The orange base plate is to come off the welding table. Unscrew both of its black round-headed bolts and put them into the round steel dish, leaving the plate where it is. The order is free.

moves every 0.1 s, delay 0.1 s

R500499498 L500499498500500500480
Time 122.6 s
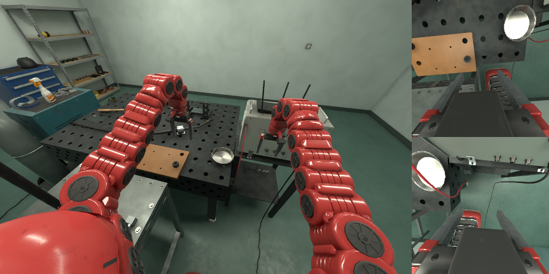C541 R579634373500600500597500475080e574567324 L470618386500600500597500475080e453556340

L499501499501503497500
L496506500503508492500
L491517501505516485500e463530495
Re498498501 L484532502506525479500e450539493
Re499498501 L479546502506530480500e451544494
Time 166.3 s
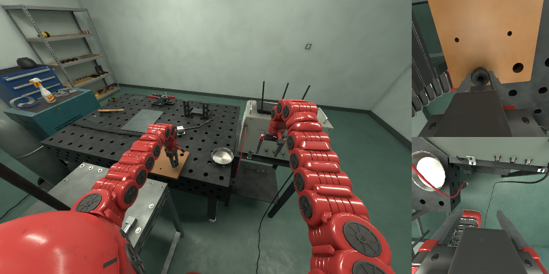C541 R579636373500600500597500475080e574569323 L451677388500600500517500599039e444595340

L500498499500424500500e505514501
L500498499500424500500e505511501
L500498499500428500500
L500498498500447500500e506511501
L500498498500469500500
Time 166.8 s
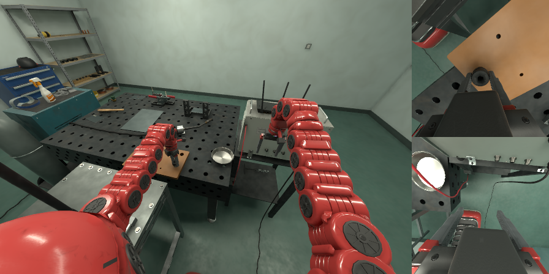C541 R579634373500600500597500475080e574568324 L452675389500600500424500565039e445600339

R500499497
hold
hold
hold
L500498499500523500510
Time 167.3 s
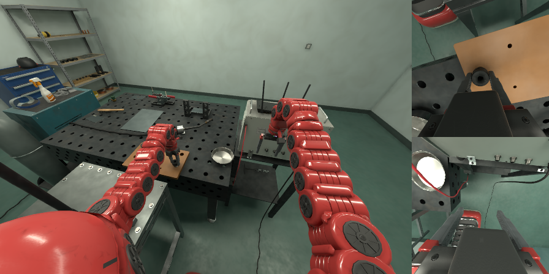C541 R579634373500600500597500475080e574568324 L452675389500600500409500542039e446602339

L500498499501546500509
L500498499501566500500
L500499497500573500500
L500498498500575500500
L501498498500576500500
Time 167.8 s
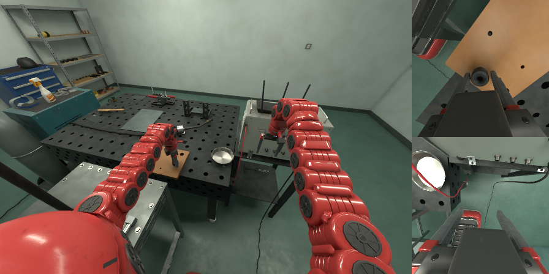C541 R579634373500600500597500475080e574568324 L451675389500600500456500590048e444596340

L501498499500576500500
L501498498500576500500
L500498498500576500500
L500498498500568500482
L500497499501530500500
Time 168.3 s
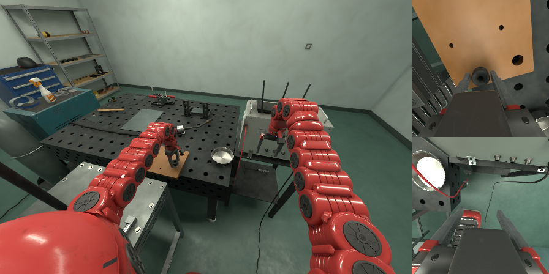C541 R579634373500600500597500475080e574568324 L452675389500600500555500584048e443592341

L500497499500485500500
L500497499500448500500
L500497498500431500500
Re499497501 L500496498500425500500e502506501
L500496498500424500500
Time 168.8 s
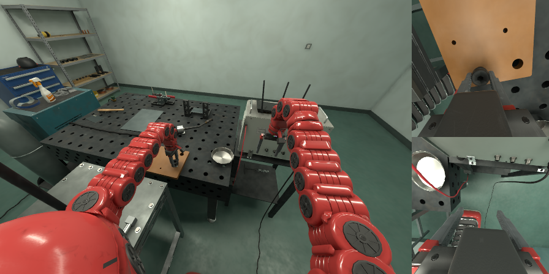C541 R579634373500600500597500475080e574568324 L452675389500600500536500593039e443591341

L500495498500424500500
L500496498500424500500
L500496499500424500500
L500497499500428500500
L500497499500447500500
